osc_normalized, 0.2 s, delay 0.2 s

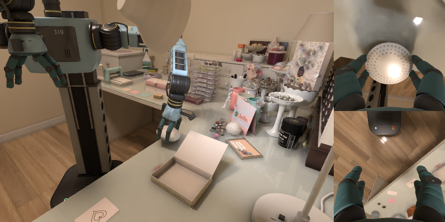R 407 63 287, 0 0 -100, 0 100 0, 112, tips 19 -66 131, 19 66 131, -19 66 131, -19 -66 131. L 323 474 40, -12 -15 -98, 85 -53 -2, 89, tips 19 52 131, 19 -53 132, -19 -52 131, -19 51 131. Camera 981 390 435, -91 10 -41, 11 99 1

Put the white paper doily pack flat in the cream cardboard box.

[0.000, 0.000, 0.000, 0.000, 0.000, 0.000, -1.00, 0.000, 0.000, 0.000, 0.000, 0.000, 0.000, 0.000, 0.000, 0.000, 0.000, 0.000, 0.000, 0.168, -0.084, 0.018, 0.036, -0.008, 0.209, -0.32, 0.000, 0.000, 0.000, 0.000, 0.000, 0.000, 0.000, 0.000, 0.000, 0.000, 0.000, 0.000]
